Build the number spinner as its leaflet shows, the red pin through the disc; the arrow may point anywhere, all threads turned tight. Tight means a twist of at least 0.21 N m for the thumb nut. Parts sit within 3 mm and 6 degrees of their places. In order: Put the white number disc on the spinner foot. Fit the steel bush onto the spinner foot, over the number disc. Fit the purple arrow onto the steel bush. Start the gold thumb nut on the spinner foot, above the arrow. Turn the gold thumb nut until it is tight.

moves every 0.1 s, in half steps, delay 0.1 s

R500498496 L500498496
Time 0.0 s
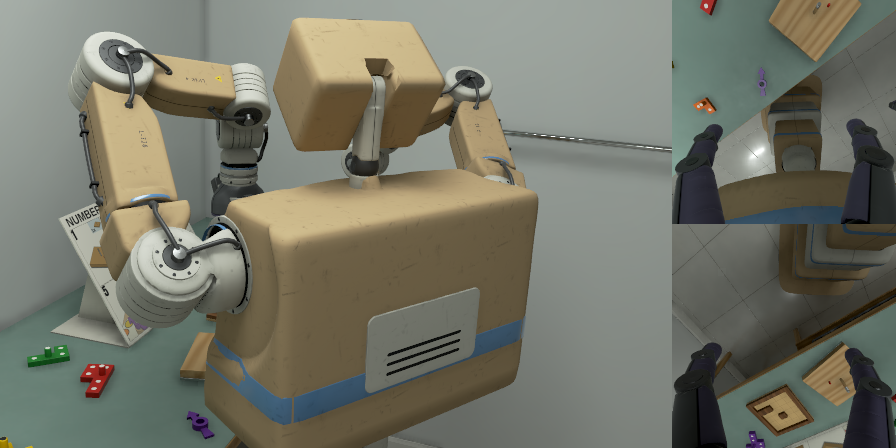C518 R514628560500600500420500440126t500426646i500574647e560542583 L463610523500600500580500560126t500575646i500426647e426529483

R500492496e498506506 L500492496
R500480496e495510514 L500480498e496492506
R500464498e493506518 L500464498e493482510
R500450498e491496515 L500450496e495470508
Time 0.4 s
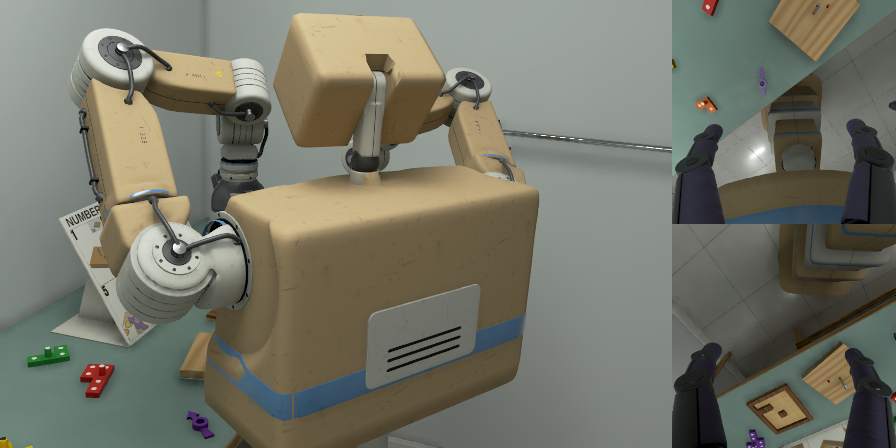C518 R514626560500600500420500440126t500426646i500574647e560543584 L463608523500600500580500560126t500575646i500426647e426528483

R500442496e491482509 L498444496e498462504
R500448496e494472504 L500450496e500464504
R498454496e496464502 L500454496e500466506
R498456498e496460500 L500456496e498466506
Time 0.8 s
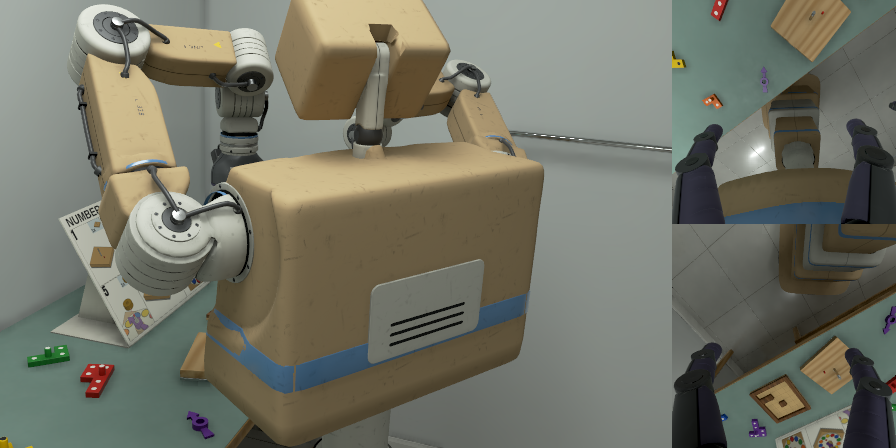C518 R515615560500600500420500440126t500426646i500574647e559539586 L463596523500600500580500560126t500575646i500426647e425521484

R500456498e498458500 L500458498e498468506
R500462496e498462500 L498464498e495472510
R500478496e496476502 L498478496e493484512
L500490496e495496510
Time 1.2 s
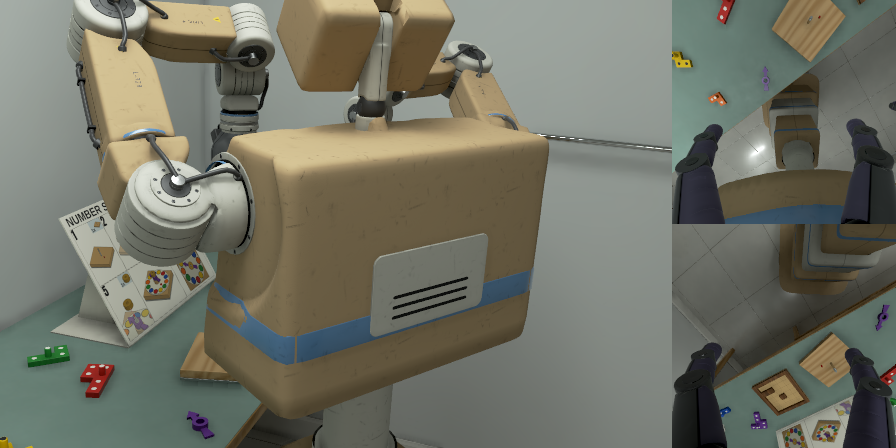C518 R514607560500600500420500440126t500426646i500574647e559531586 L463588523500600500580500560126t500575646i500426647e425514485

hold
hold
hold
hold
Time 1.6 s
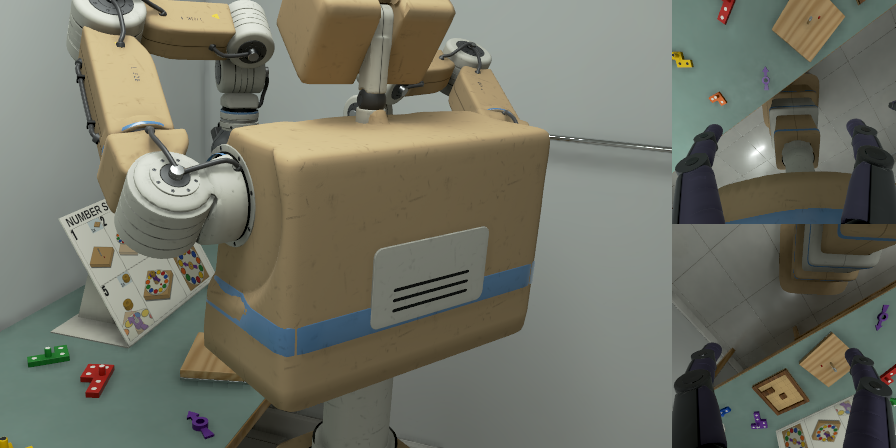C518 R514607560500600500420500440126t500426646i500574647e559529587 L463588523500600500580500560126t500575646i500426647e424514486

B501498501
B502493506
B505485512
B508476518
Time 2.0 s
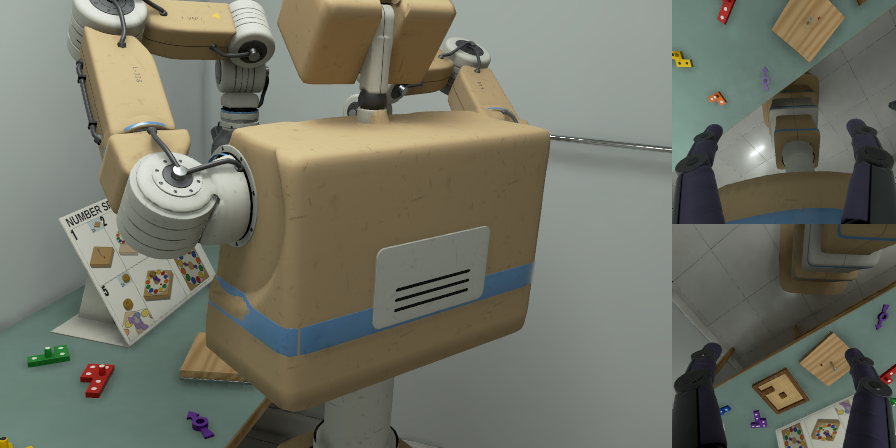C518 R514607561500600500420500439126t500426646i500574647e559529588 L463588524500600500579500561126t500575646i500426647e425513487

B511467524
B514460531
B517454536
B519448540
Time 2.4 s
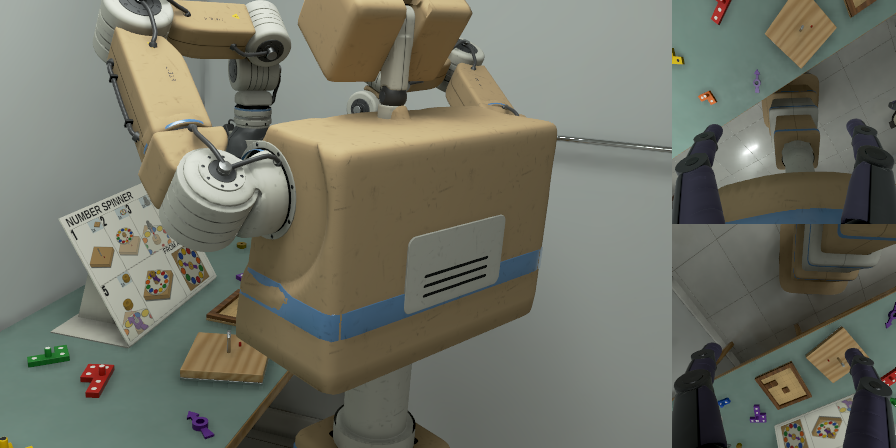C518 R516607574500600500425500433126t500426646i500574647e558529602 L468588533500600500574500567126t500575646i500426647e432514492

B520444543
B522439547
B524436549
B525432552
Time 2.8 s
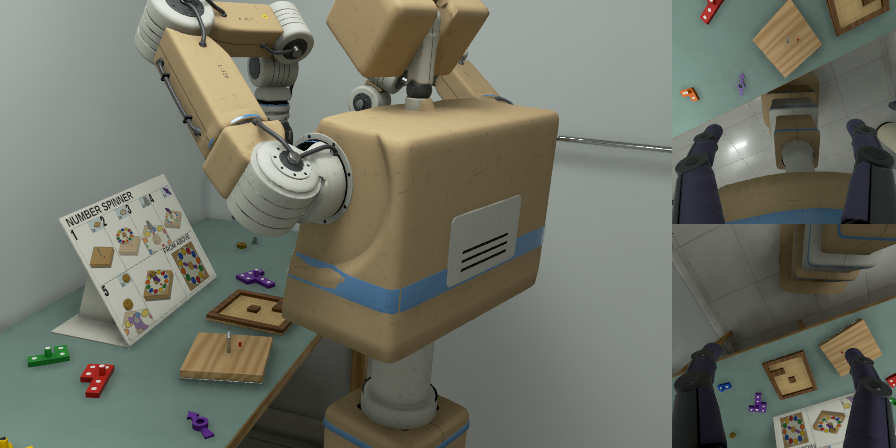C518 R517607596500600500435500424126t500426646i500574647e555529628 L474588548500600500565500576126t500575646i500426647e443514503

B526431553
B526431553
B525433552
B524436550
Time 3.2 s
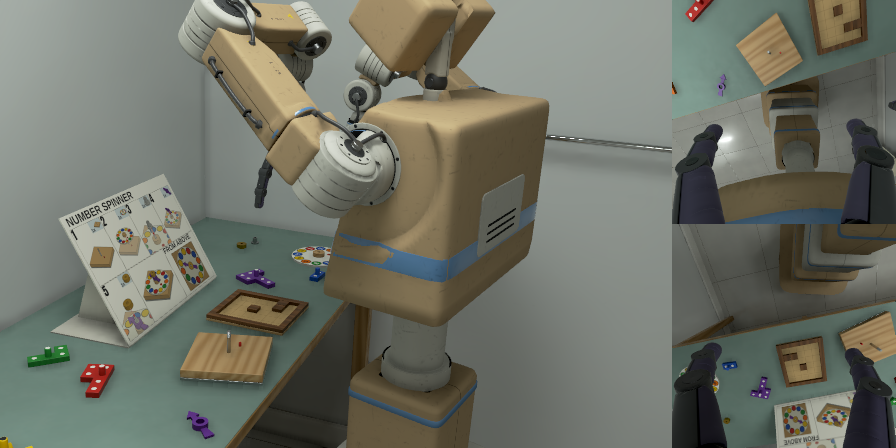C518 R514607622500600500447500415126t500426646i500574647e546529659 L479588569500600500553500585126t500575646i500426647e455514518

B522439547
B521442544
B520446541
B517453536
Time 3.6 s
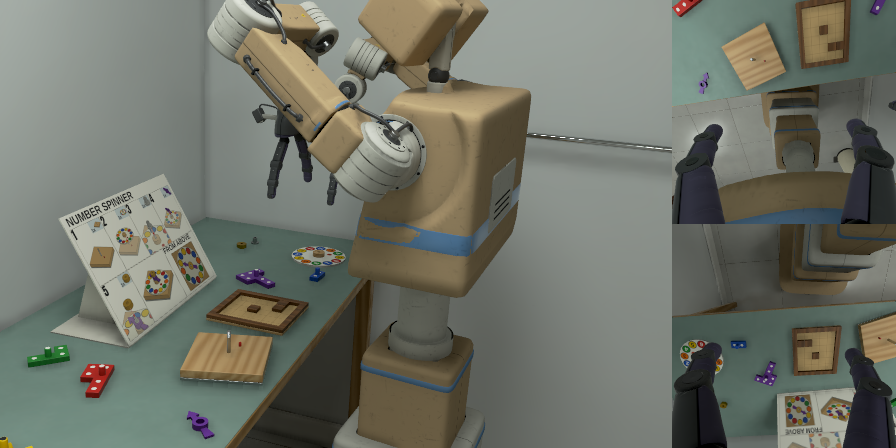C518 R508607643500600500459500409126t500426646i500574647e534529685 L480588586500600500541500591126t500575646i500426647e464514533

B514459531
B512466526
B509475519
B506483513
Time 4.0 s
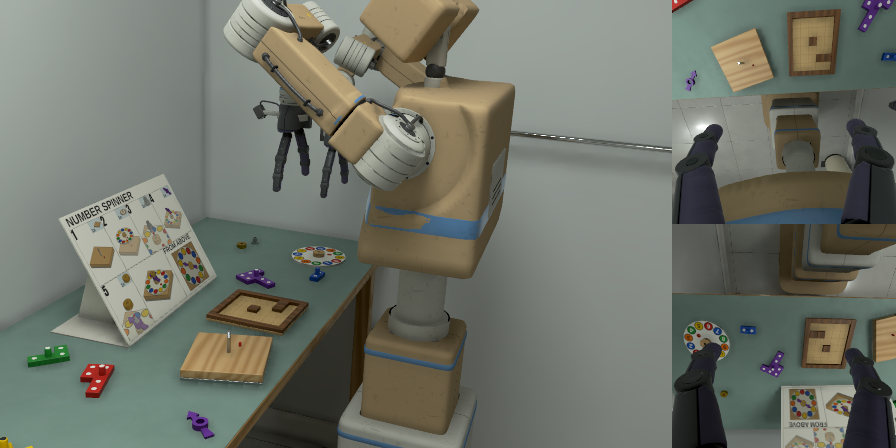C518 R502607657500600500467500406126t500426646i500574647e524529702 L480588597500600500532500595126t500575646i500426647e468513544

B503491507
hold
hold
hold
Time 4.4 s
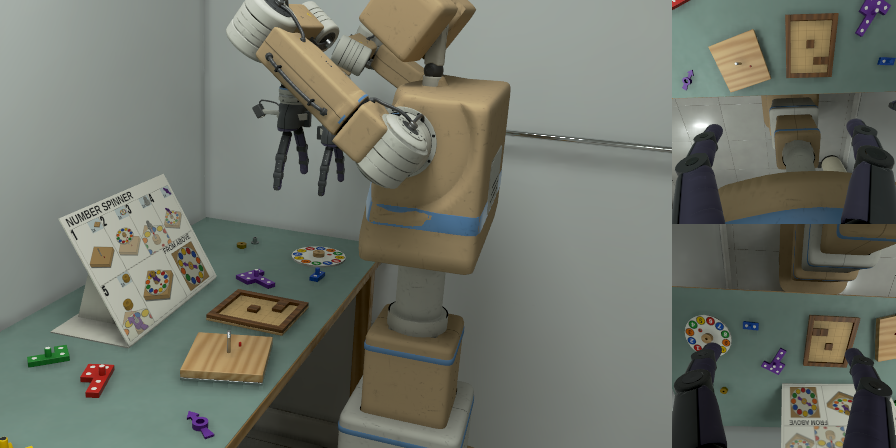C518 R501607659500600500469500405126t500426646i500574647e521529706 L480588599500600500531500595126t500575646i500426647e469513546

hold
R502500502t500501500i500499500
R501508512t500512500i500488500e509500509
R500520528e519500515
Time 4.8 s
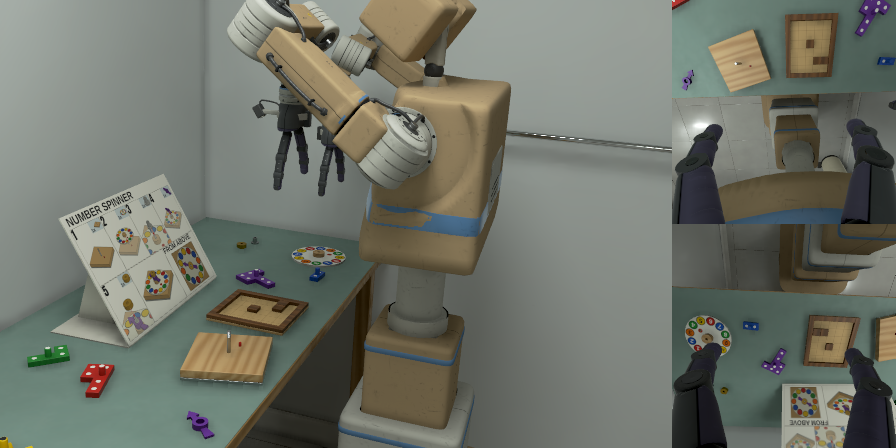C518 R501607659500600500469500405126t500426646i500573647e522529707 L480588599500600500531500595126t500575646i500426647e470513547

R496536552500502500500t500510499i500490499e532504526
R495550572500504500500t500507499i500490499e542506533
R494560588500504500500t500506500i500489500e546512535
R493564596502504502500t500506500i500488500e541530539
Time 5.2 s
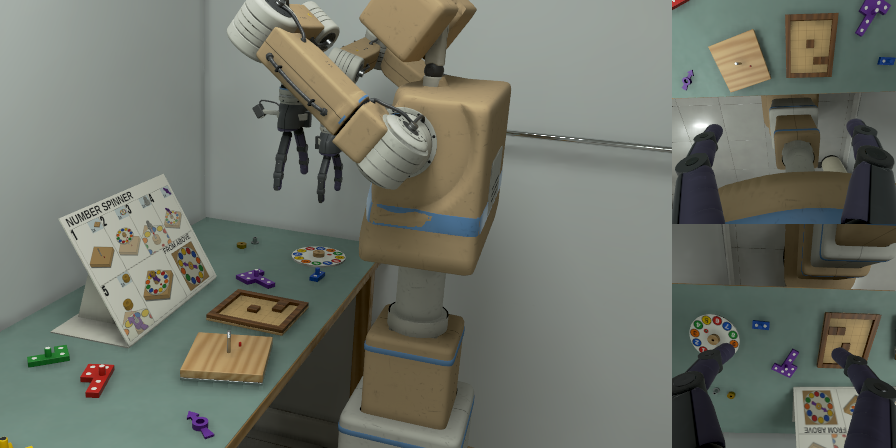C518 R500616672501600499467500406100t500441646i500557646e528530712 L480588599500600500531500595126t500575646i500426647e470513547

R493566596502506502500t500506500i500488500e535548539
R493568598t500507500i500495500e534552534
R493570598502504500500t500508500i500495500e530556530
R493568596502504502500t500508500i500496500
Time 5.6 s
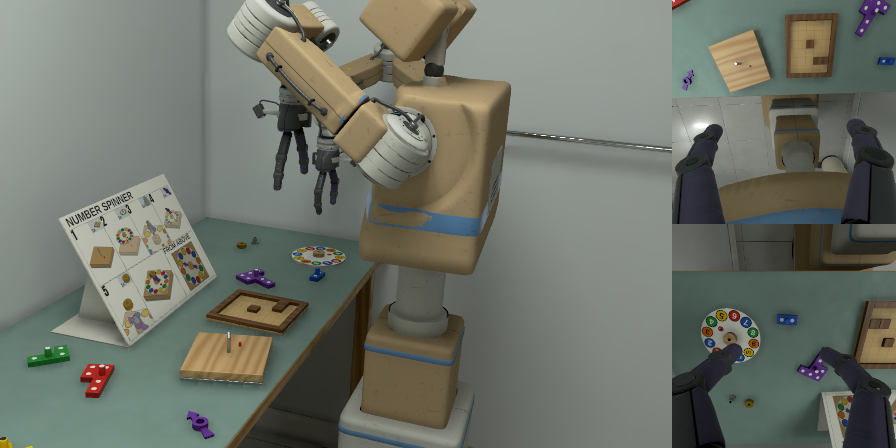C518 R498629691500600499465499407082t500448646i500546647e537538720 L480588599500600500531500595126t500575646i500426647e470513547

R493568596502506502500t500498500i500498500
R491568598t500503500i500487499
R491566596502504500500t500502500i500499500e500548506
R492568590502504502500t500504500
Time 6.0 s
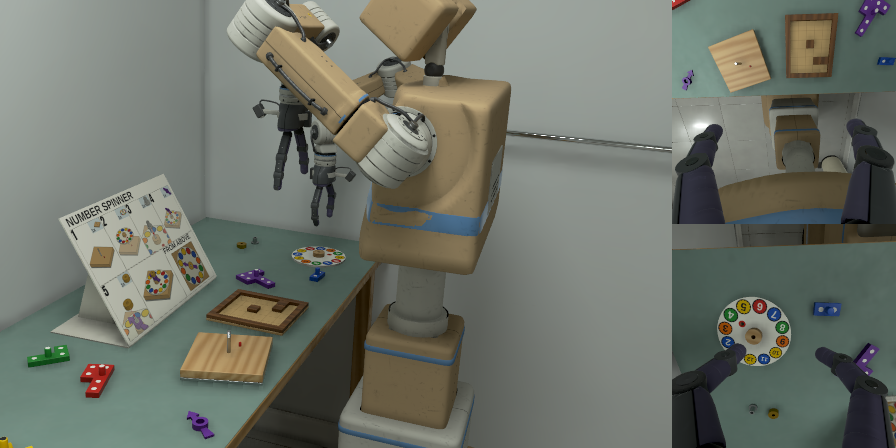C518 R496646714501600499461499408069t500453646i500538646e542548724 L480588599500600500531500595126t500575646i500426647e470513547

R495570570502504502500t500502500i500500501
R497570548t500502500i500502500
R496556524t500502500
R498538506
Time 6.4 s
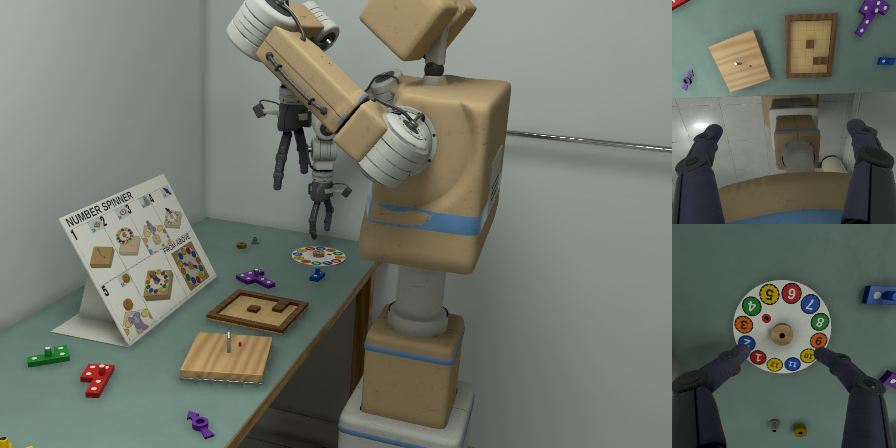C518 R495662729501600499459500409067t500456646i500540647e539558724 L480588599500600500531500595126t500575646i500426647e469513547

R498518498
hold
hold
hold
hold
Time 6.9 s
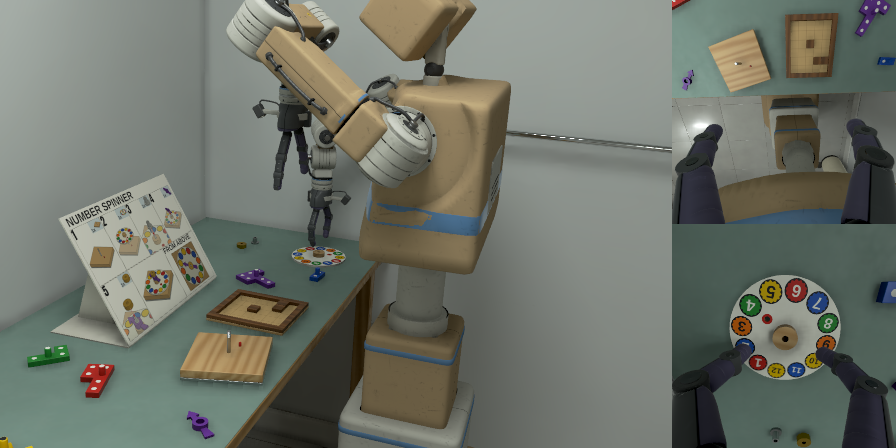C518 R495666729500600500459500409068t500457646i500542647e538561723 L480588599500600500531500595126t500575646i500426647e469513547

hold
R502494496
R502492494
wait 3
R500508496502502500500t500505500i500495500
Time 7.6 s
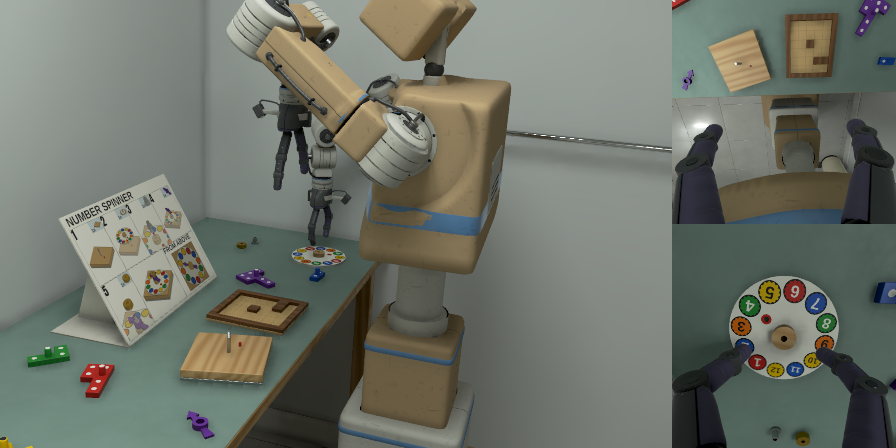C518 R495665729500600500459500409068t500457646i500542647e538561723 L480588599500600500531500595126t500575646i500426647e469513547

R500522496
R502534498t500505500i500495500
R502538498t500505500i500495500
R502532498t500505500i500495500
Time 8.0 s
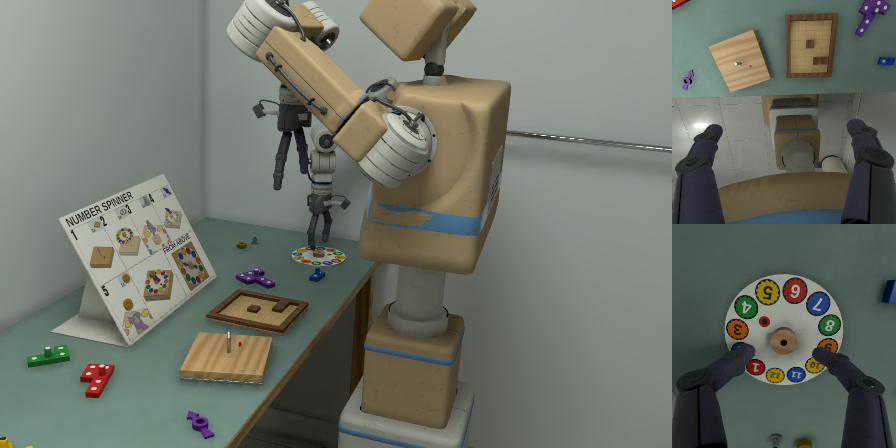C518 R495670729500600500458500409059t500462646i500537647e536564722 L480588599500600500531500595126t500575646i500426647e469513547

R502522498t500505500i500495500
Rt500505500i500495500
Rt500505500i500495500
Rt500505500i500495500
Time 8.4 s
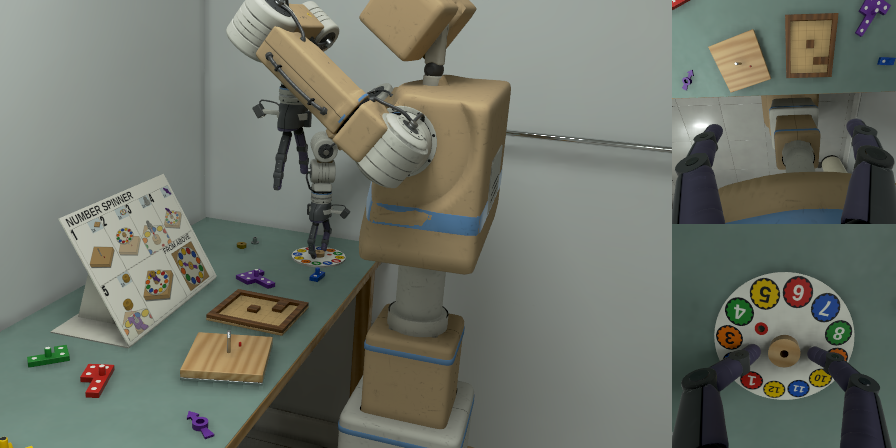C518 R495675729500600500458500409049t500467646i500533647e535567721 L480588599500600500531500595126t500575646i500426647e469513547

Rt500505500i500495500
Rt500505500i500495500
Rt500505500i500495500
Rt500505500i500495500
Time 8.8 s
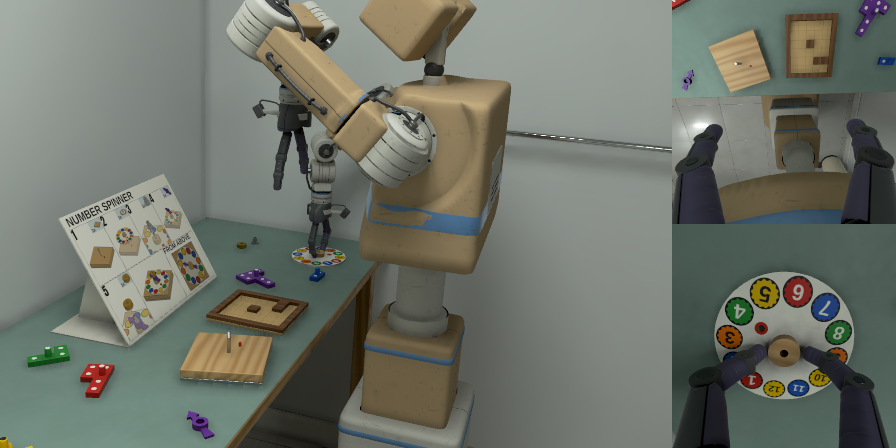C518 R495675729500600500458500409035t500474646i500526647e535567721 L480588599500600500531500595126t500575646i500426647e469513547

Rt500505500i500495500
Rt500502499i500496499
Rt500507497i500489496
Rt500511495i500482493
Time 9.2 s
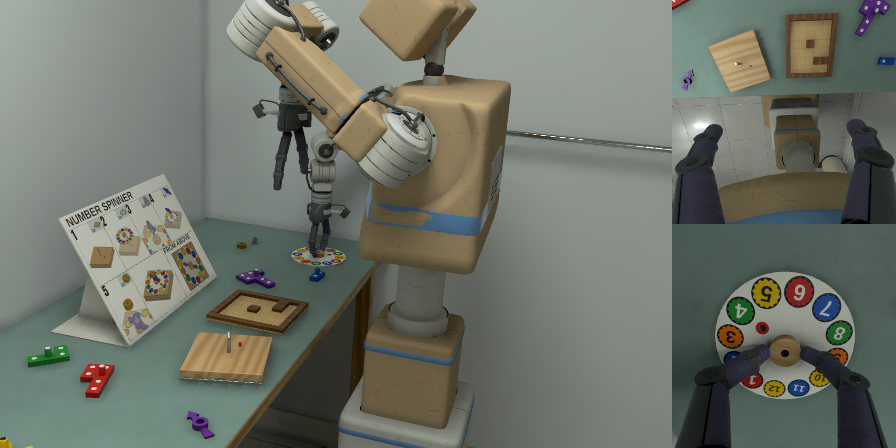C518 R495675729500600500458500409030t500478646i500524647e535567721 L480588599500600500531500595126t500575646i500426647e469513547

Rt500513495i500481493
R502494496t500513496
R502478496i500481493
R500456496
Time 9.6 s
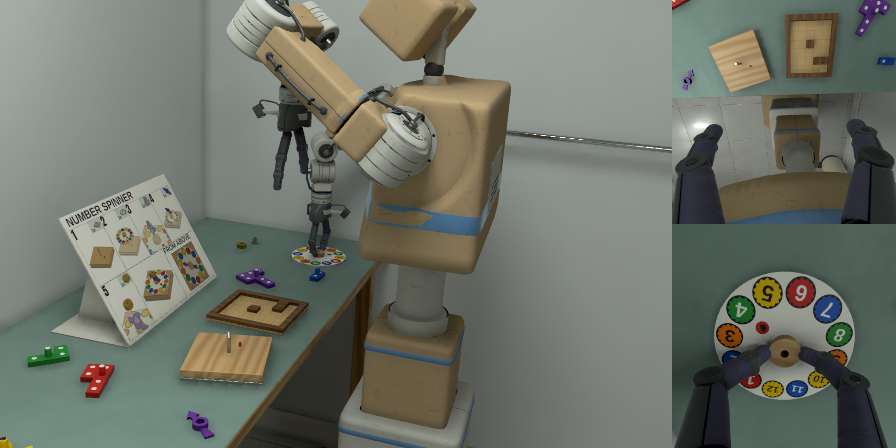C518 R495675729500600500458500409027t500479645i500522646e535567721 L480588599500600500531500595126t500575646i500426647e469513547

R499432492500502500500
R497420484500506500500
R485422457500512500500
R475436428498520500500
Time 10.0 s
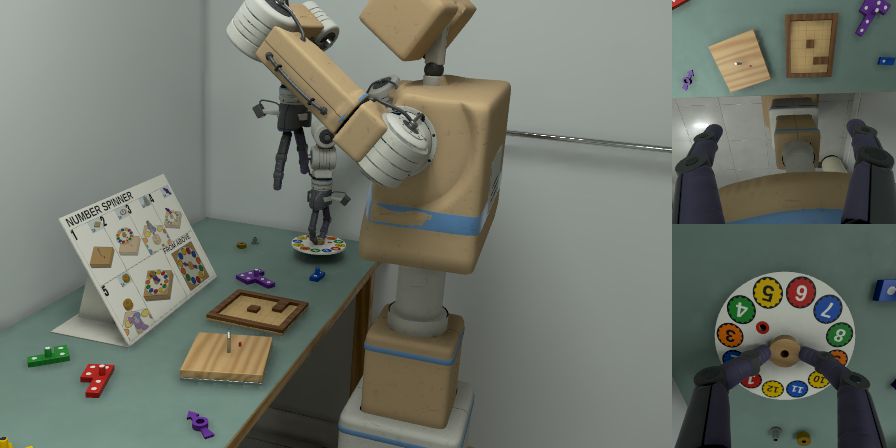C518 R494663727500600501457500410027t500479646i500522646e539560723 L480588599500600500531500595126t500575646i500426647e469513547

R465458403498526498500
R462476391500530498500
R458488383500534500500e430502465
R458494383500534500500
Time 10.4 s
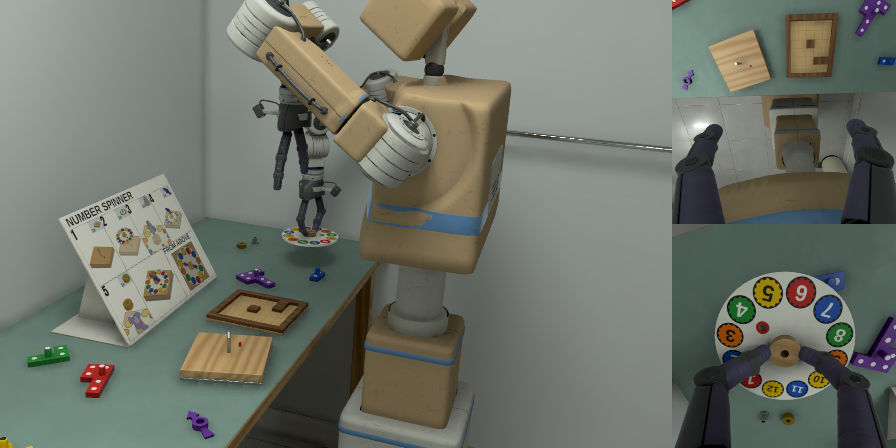C518 R487654710500600501442501419027t500479646i500522646e532557721 L480588599500600500531500595126t500575646i500426647e469513547

R462496391498532500500
R467498403498528500500
R477498430498520500500
R485496453500512500500
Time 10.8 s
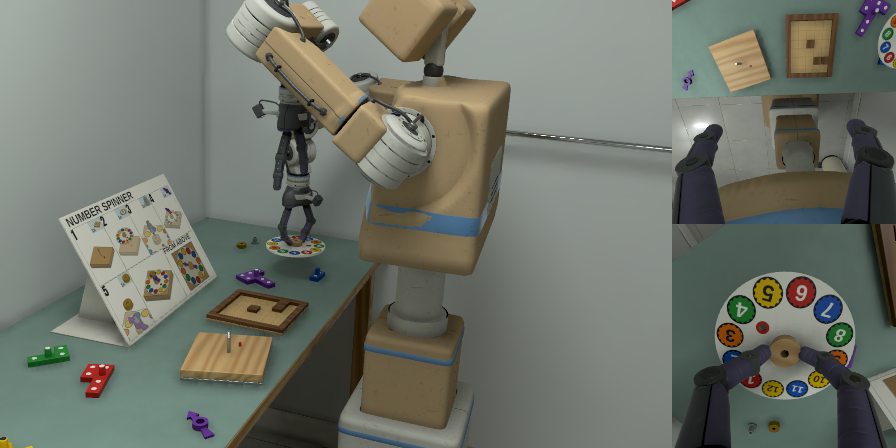C518 R479654687500600500425500434027t500479646i500522646e519559712 L480588599500600500531500595126t500575646i500426647e470513547

R493496479500506502500
R501496492
hold
R502496498
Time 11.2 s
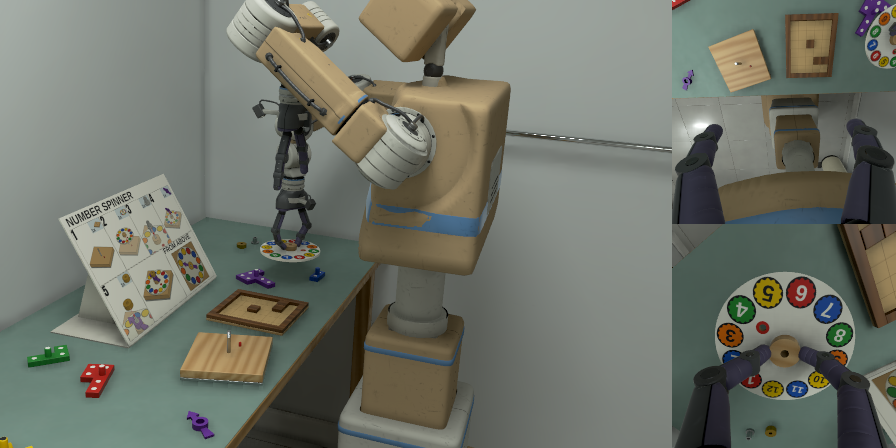C518 R477654681500600500421500439027t500479646i500522646e516560708 L480588599500600500531500595126t500575646i500426647e470513547

hold
B500499505
B499498513
B499496523
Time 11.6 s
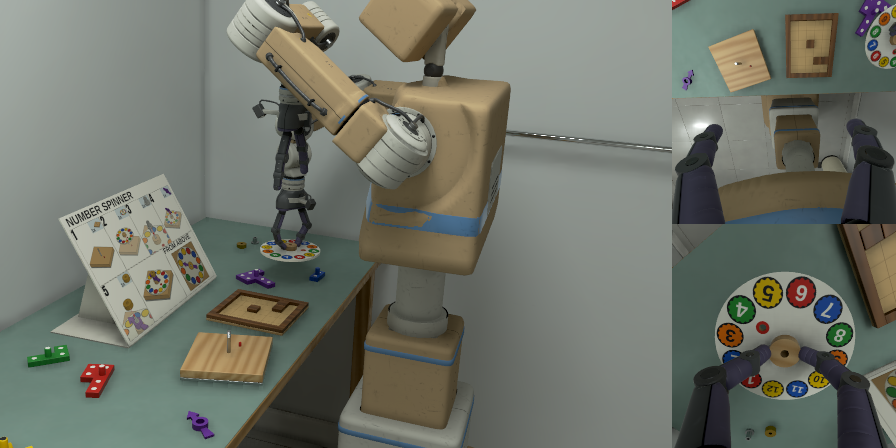C518 R476654681500600500421500438027t500479646i500522646e515560708 L480588599500600500530500595126t500575646i500426647e470513547

B498495532
B498494542
B498493550
B498491558
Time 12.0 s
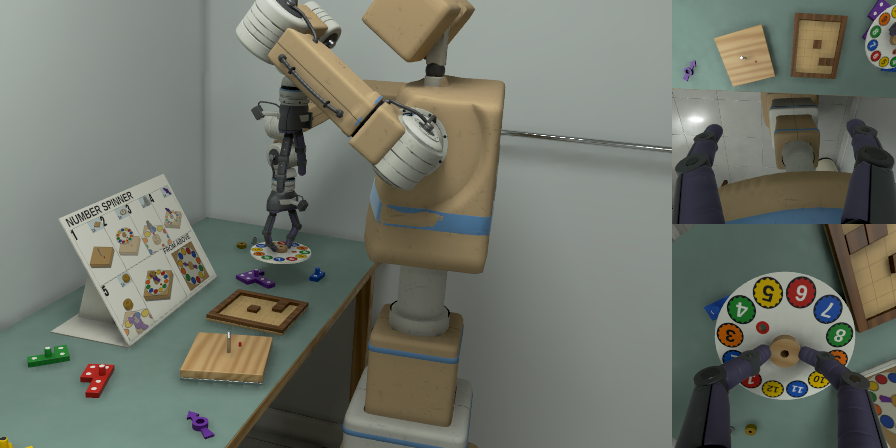C518 R469654676500600500427500431027t500479646i500522646e506560707 L480588595500600500522500598126t500575646i500426647e475513541

B497490565
B496489570
B496488575
B497488578
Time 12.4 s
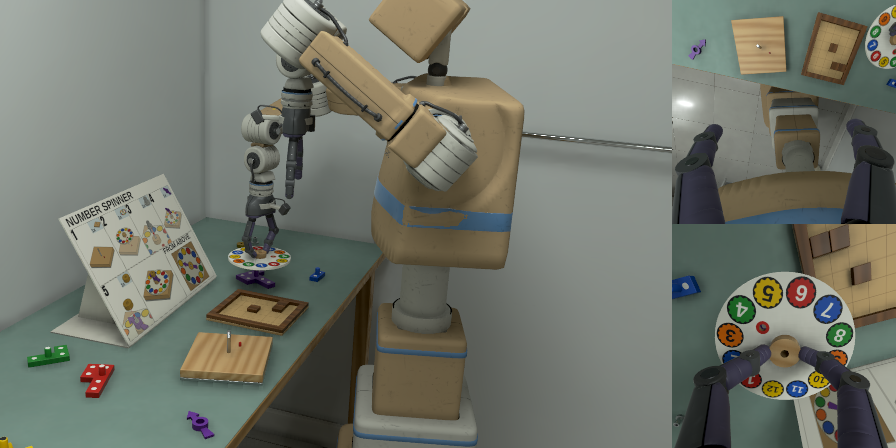C518 R457654663500600500441500419027t500479646i500522646e487560700 L482588585500600500503500600126t500575646i500426647e487513532

B497488581
B496487583
B496487584
B496487584
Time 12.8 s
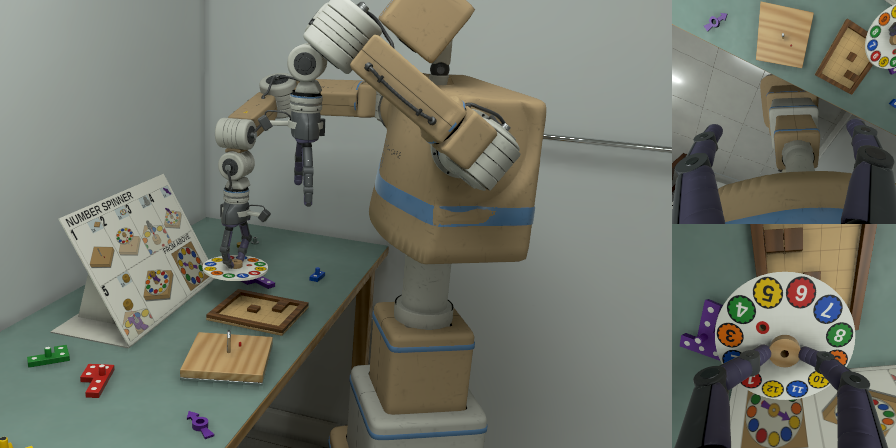C518 R444654644500600500462500408027t500479646i500522646e465560687 L487588574500600500480500598126t500575646i500426647e505513523

B497488580
B497488577
B497488574
B496489568
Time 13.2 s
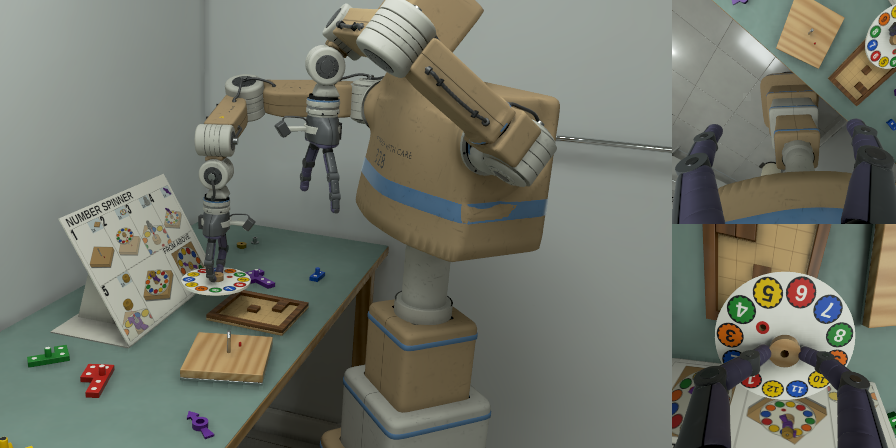C518 R437654622500600500485500401027t500479646i500522646e447560668 L495588564500600500457500590126t500575646i500426647e524513519

B497491561
B497492555
B498493546
B498494538
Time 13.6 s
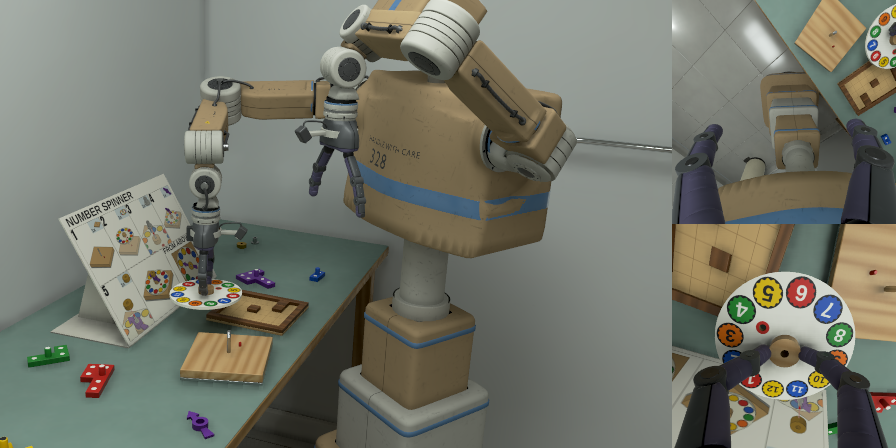C518 R435654606500600500502500400027t500479646i500522646e436560652 L502588559500600500443500582126t500575646i500426647e540513519

B499495530
B499497519
B500499510
hold
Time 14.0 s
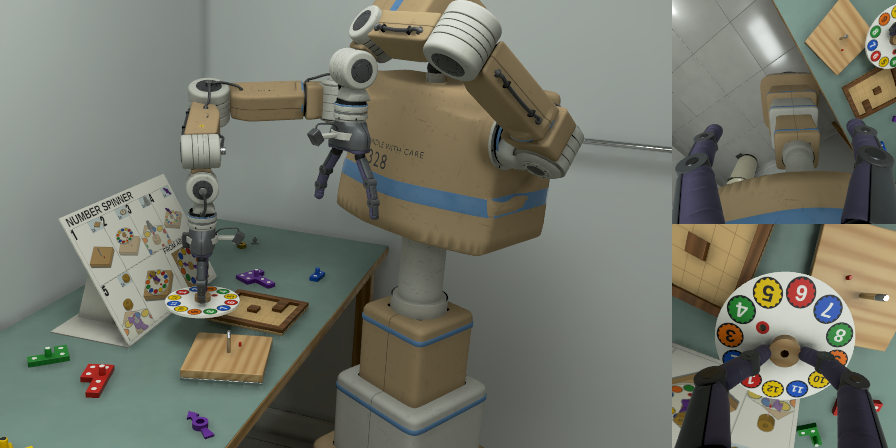C518 R435654595500600500512500401027t500479646i500522646e432560643 L507588556500600500434500575126t500575646i500426647e547513520

hold
hold
hold
R501496514500498500500
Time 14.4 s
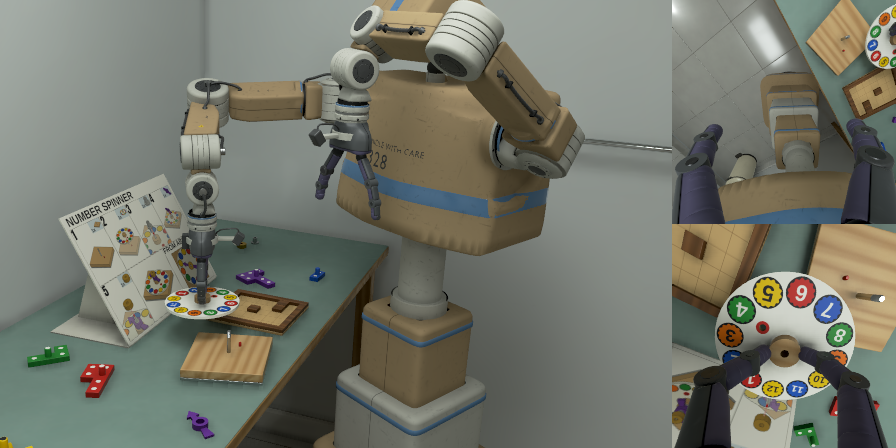C518 R435654595500600500513500401027t500479646i500522646e431560642 L507588556500600500434500575126t500575646i500426647e547513520

R498496530500496500500
R495496546500494500500
R492496554500494500500
R493496548500494500500
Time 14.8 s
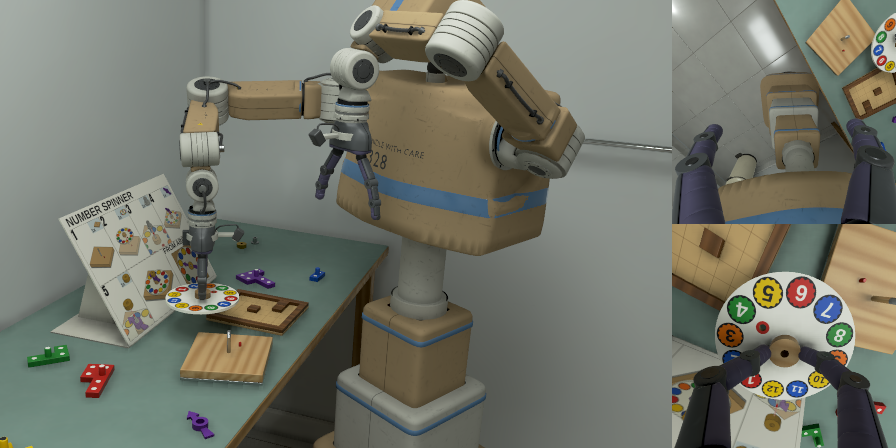C518 R434654602500600500516500401027t500479646i500522646e430560648 L507588556500600500434500575126t500575646i500426647e547513520

R498496532
R501496514502498500500
hold
hold
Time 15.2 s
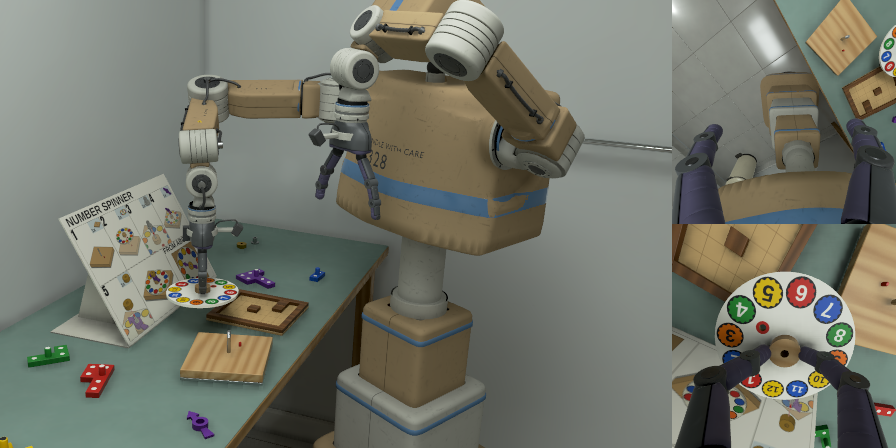C518 R433654607500600500518500402027t500479646i500522646e430560655 L507588556500600500434500575126t500575646i500426647e547513520

R509498487
R518498471
R530498452
R537498434
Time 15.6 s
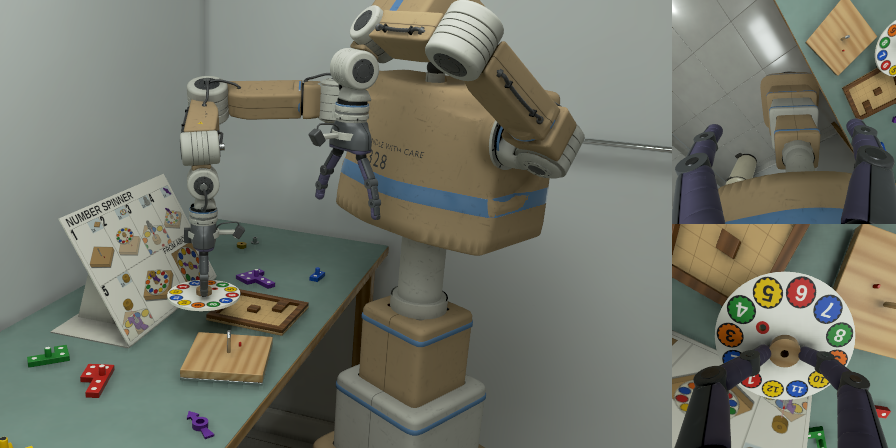C518 R435654603500600500518500402027t500479646i500522646e430560651 L507588556500600500434500575126t500575646i500426647e547513520

R541500427
R544500423e524504418
R546500421500502502500e530500416
R546500421
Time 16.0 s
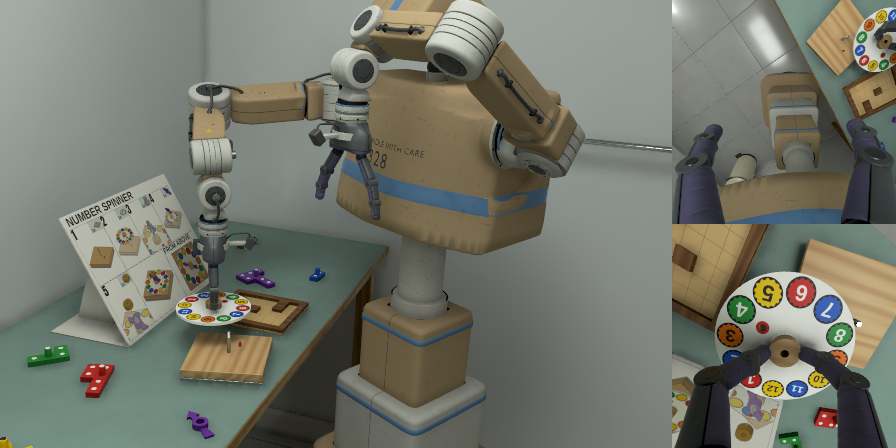C518 R443655587500600501518501402027t500479646i500522646e433561636 L507588556500600500434500575126t500575646i500426647e547513520

R541500429
R539498433
R528500452498500500500
R520498469
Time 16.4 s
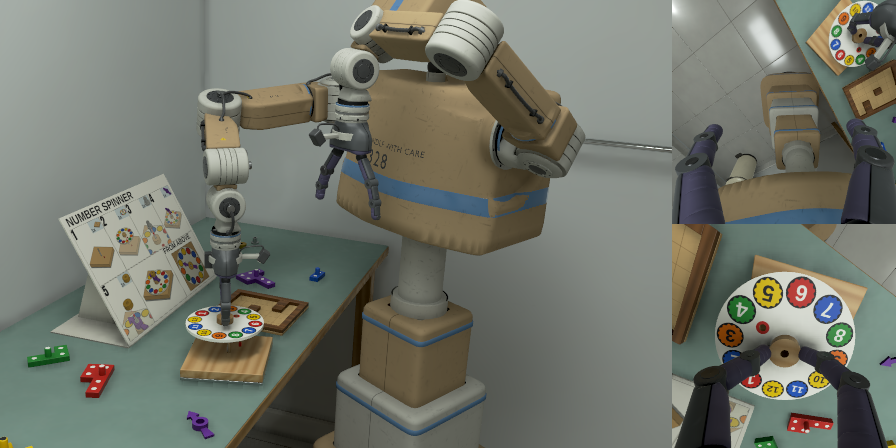C518 R450655574500600501517501402027t500479646i500522646e441562620 L507588555500600500434500575126t500575646i500426647e547513520

R511496485
hold
hold
hold
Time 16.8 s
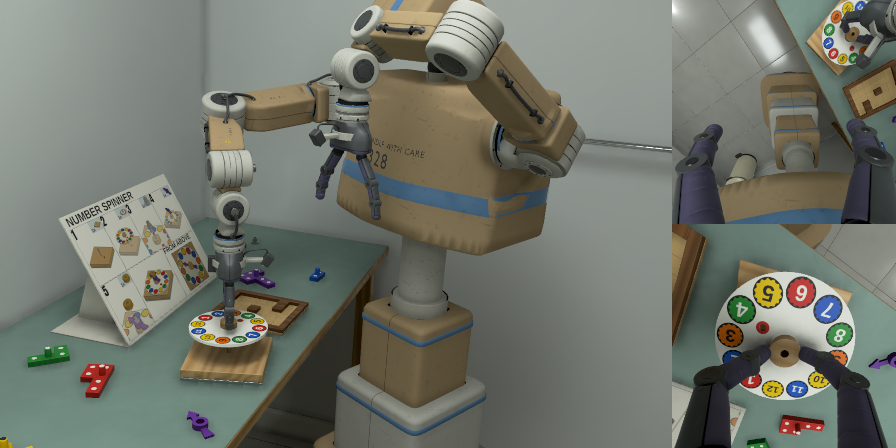C518 R452656570500600500518500402027t500479646i500522646e443563617 L507588555500600500434500575126t500575646i500426647e547513520

hold
hold
R500498502
hold
hold
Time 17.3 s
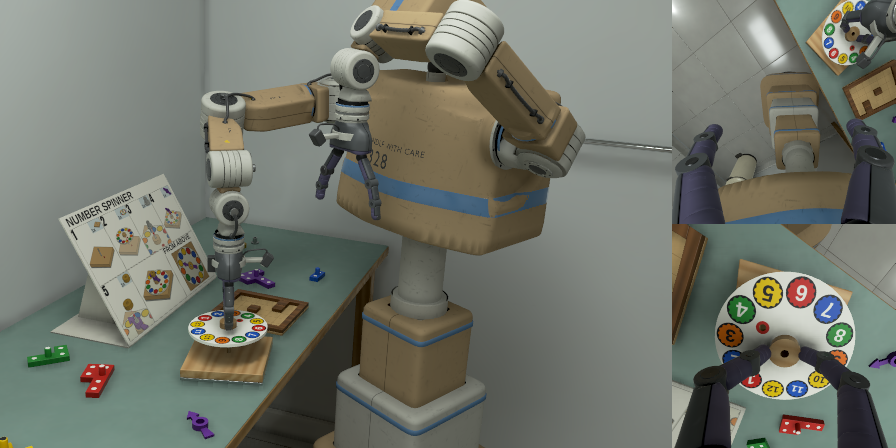C518 R452656570500600500518500402027t500479646i500522646e443563617 L507588555500600500434500575126t500575646i500426647e547513520

hold
R502498502
R504504502
R504508502
R504508502
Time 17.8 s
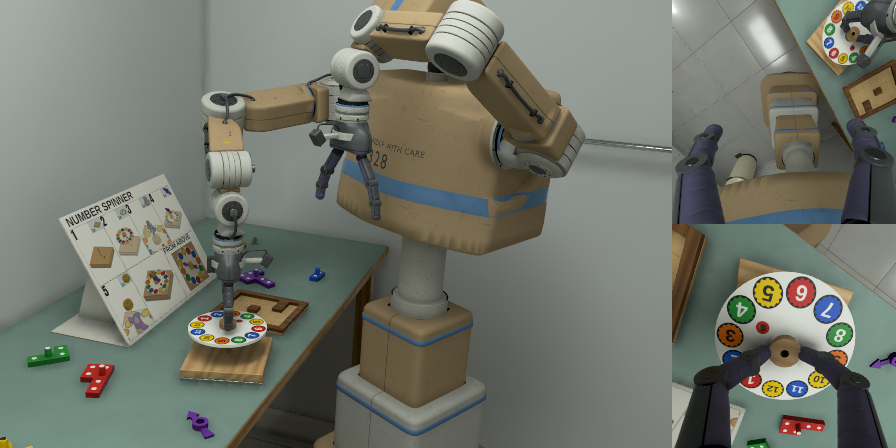C518 R452656570500600500518500402027t500479646i500522646e443563617 L507588555500600500434500575126t500575646i500426647e547513520

R502508502
R502508502
R502508502
R502508500
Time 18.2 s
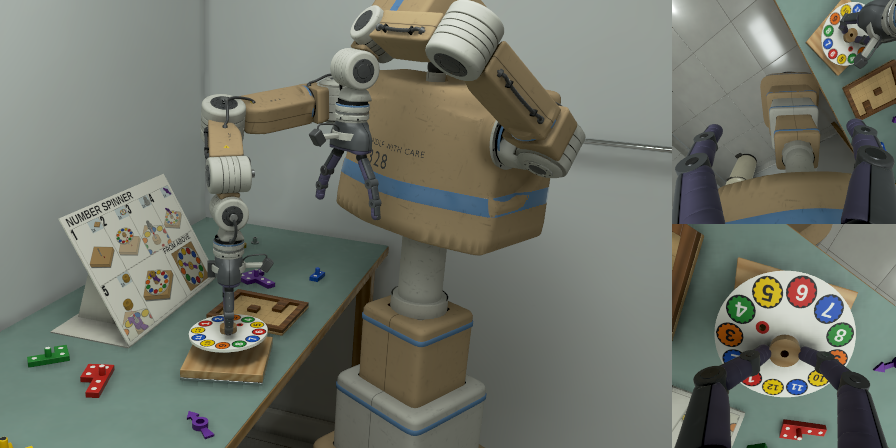C518 R452659570500600500517500402027t500479646i500522646e443565617 L507588555500600500434500575126t500575646i500426647e547513520

R502508500
R502508500
R502508502
R502510502
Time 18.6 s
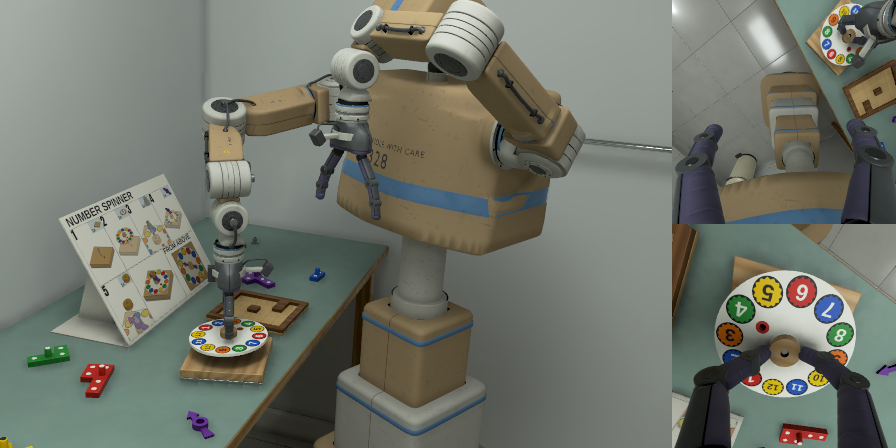C518 R452661570500600500517500402027t500479646i500522646e444567616 L507588555500600500434500575126t500575646i500426647e547513520

R502508502
R502508500
R502508500
R502508500
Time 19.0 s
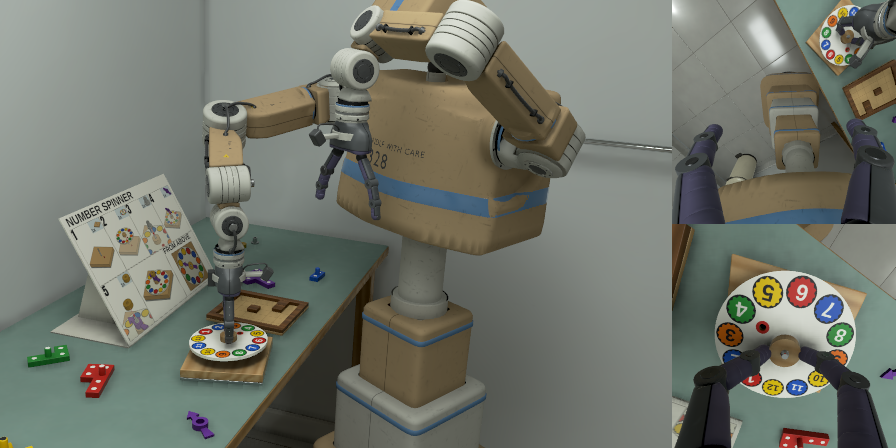C518 R452663570500600500518500402027t500479646i500522646e444568616 L507588555500600500434500575126t500575646i500426647e547513520

R502508502
R502508502
R502508502
R502508500
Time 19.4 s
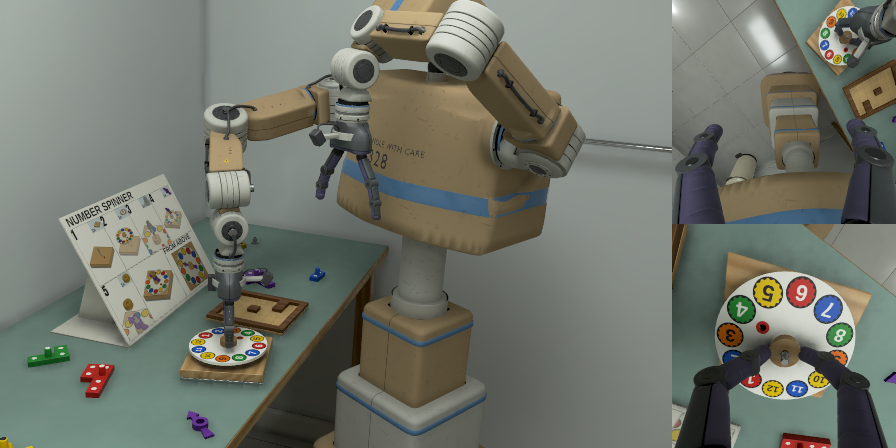C518 R452666570500600500518500402027t500479646i500522646e445570616 L507588555500600500434500575126t500575646i500426647e547513520

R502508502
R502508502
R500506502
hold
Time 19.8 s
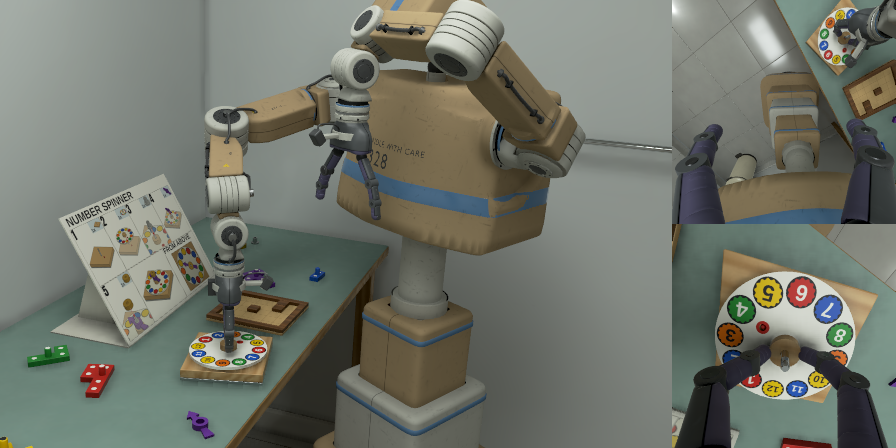C518 R452668570500600500518500402027t500479646i500522646e445571616 L507588555500600500434500575126t500575646i500426647e547513520

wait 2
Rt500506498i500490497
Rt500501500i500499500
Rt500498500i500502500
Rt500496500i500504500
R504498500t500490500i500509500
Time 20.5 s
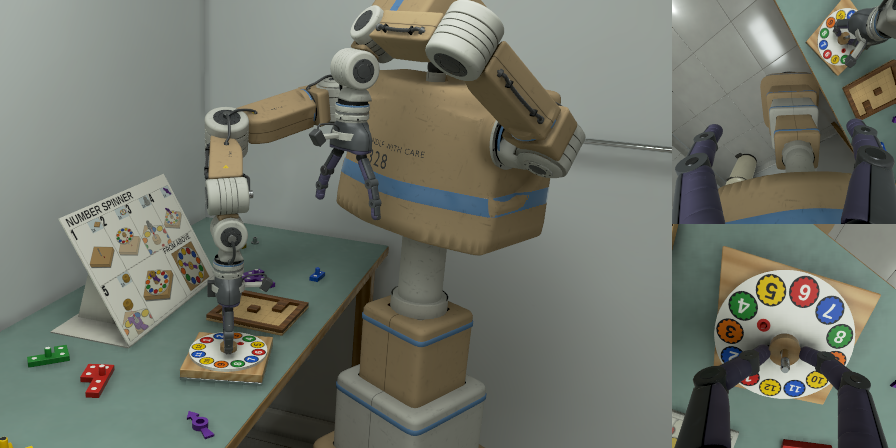C518 R452669570500600500518500402029t500478646i500523646e445572616 L507588555500600500434500575126t500575646i500426647e547513520

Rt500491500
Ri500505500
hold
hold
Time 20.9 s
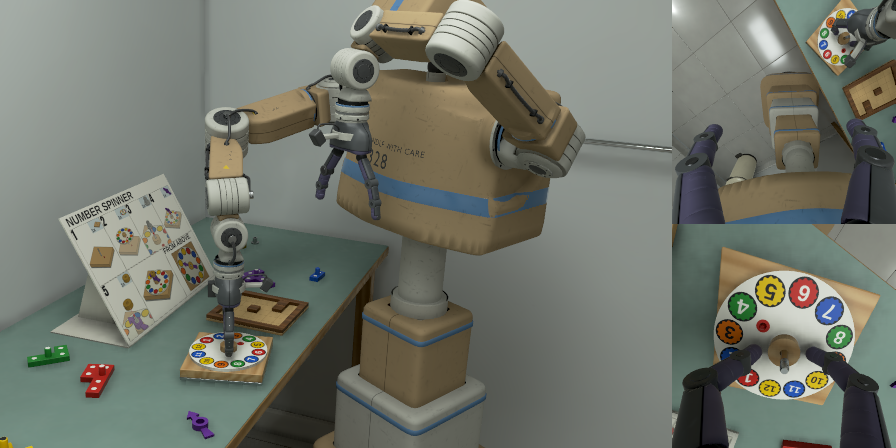C518 R452669570500600500517500402047t500468646i500531646e446572616 L507588555500600500434500575126t500575646i500426647e547513520

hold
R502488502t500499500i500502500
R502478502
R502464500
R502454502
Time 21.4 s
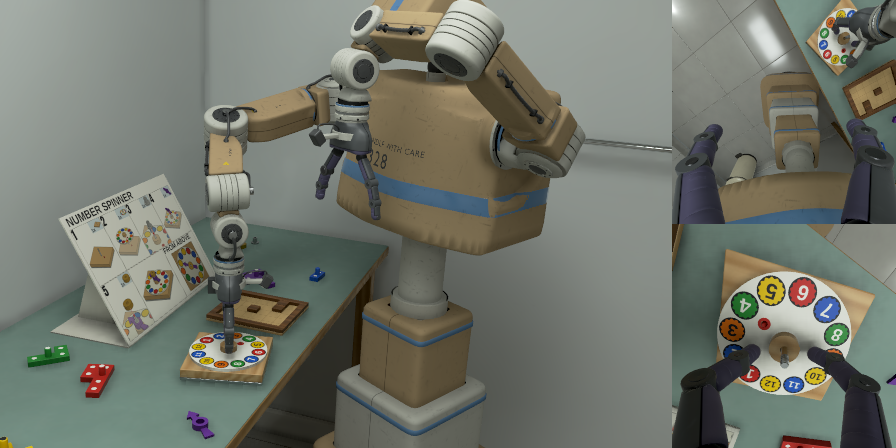C518 R452666570500600500518500402049t500467646i500533646e445571616 L507588555500600500434500575126t500575646i500426647e547513520

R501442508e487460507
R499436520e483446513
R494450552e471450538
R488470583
